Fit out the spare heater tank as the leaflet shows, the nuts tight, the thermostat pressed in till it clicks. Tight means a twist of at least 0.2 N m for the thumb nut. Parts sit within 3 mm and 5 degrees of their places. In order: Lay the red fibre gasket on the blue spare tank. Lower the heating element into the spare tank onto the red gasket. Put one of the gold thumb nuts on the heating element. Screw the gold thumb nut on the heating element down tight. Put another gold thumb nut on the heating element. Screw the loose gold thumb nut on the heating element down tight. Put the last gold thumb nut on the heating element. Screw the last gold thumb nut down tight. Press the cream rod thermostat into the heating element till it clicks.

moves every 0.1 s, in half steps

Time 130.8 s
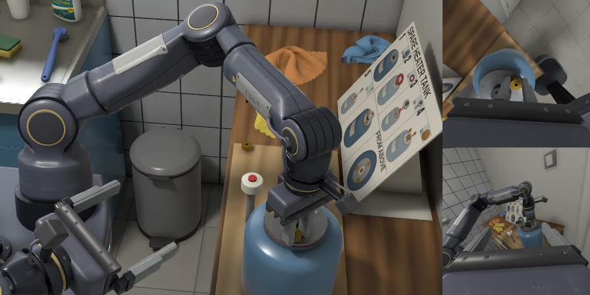C541 R476652386570514570567521429110e364614359 L534703421500600500414500449024e497645490

L494498499498608499500
L493498501500608500500e508522506
L495498502500570500500
L497498501500530500500
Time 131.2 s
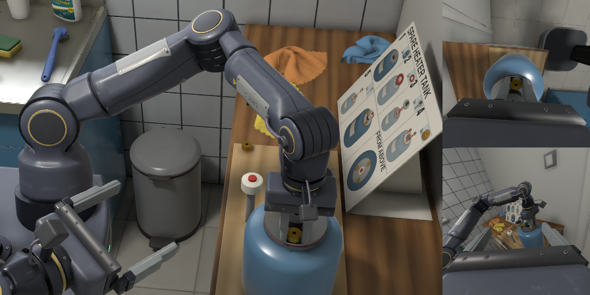C541 R476652386570514570567521429110e364614359 L533703421500600500401500513025e498648491

hold
hold
L496498500500540500500
L495498502500572500500
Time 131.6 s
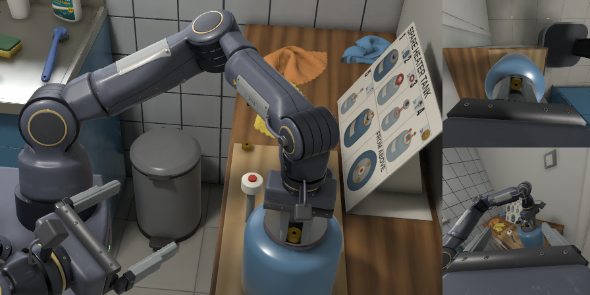C541 R476652386570514570567521429110e364614359 L533703421500600500404500526024e499649491

L495498502500556500500
hold
L497498501500508500500
hold
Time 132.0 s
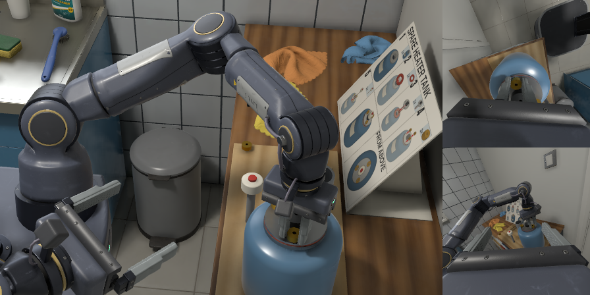C541 R476652386570514570567521429110e364614359 L533703422500600500412500548023e499650492

hold
L497498501500504500510
L497498501500504500507
hold
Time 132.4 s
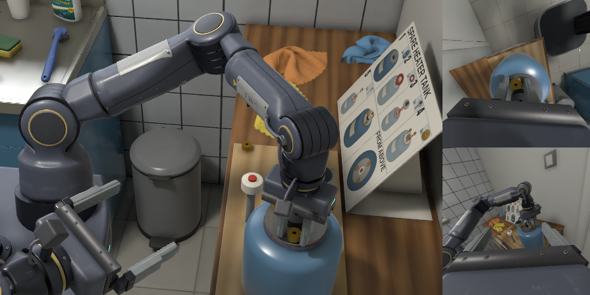C541 R476652386570514570567521429110e364614359 L533703422500600500413500549033e499650492

hold
hold
hold
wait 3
L498492499
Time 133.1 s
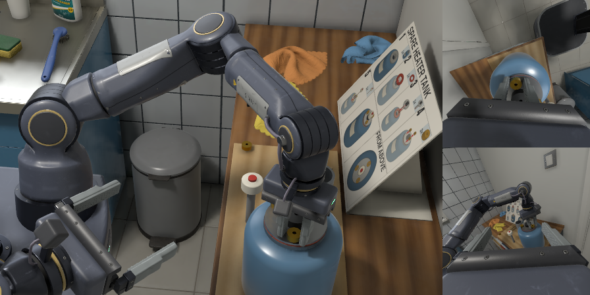C541 R476652386570514570567521429110e364614359 L533703422500600500413500550030e499650492

L497482501
L497476501500498500500
L497474505500496500500
L497480519500488500500
